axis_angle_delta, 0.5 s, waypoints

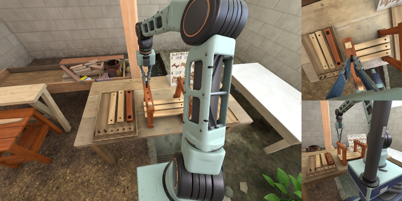R 562 67 1004, 0 0 -100, -1 -100 0, 11. Base. Camera -3 124 1458, 65 -10 -75, -15 -99 0

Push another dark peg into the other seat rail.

position: 0.0 0.0 -1.7; rotation: -0.69 -0.17 0.70 0.6; gripper: 0.0
